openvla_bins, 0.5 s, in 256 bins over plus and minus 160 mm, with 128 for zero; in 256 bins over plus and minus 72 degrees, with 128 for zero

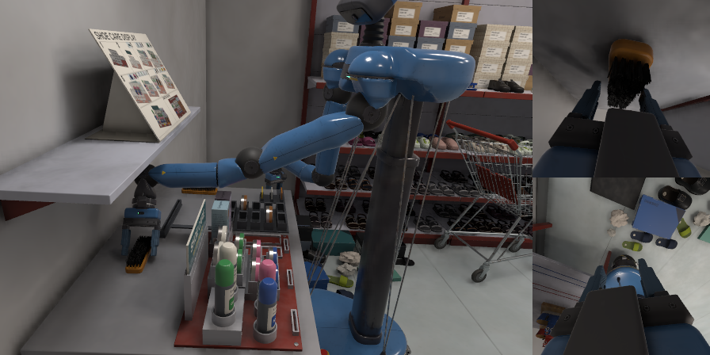R 39 91 1872, -6 94 34, 78 -17 60, 59. L -364 213 1020, -1 97 -24, 100 3 7, 70. Base. Camera 1421, 5 -94 -35

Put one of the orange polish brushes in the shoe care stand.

128 128 128 128 128 128 161 128 129 128 128 128 128 99 128 128 128
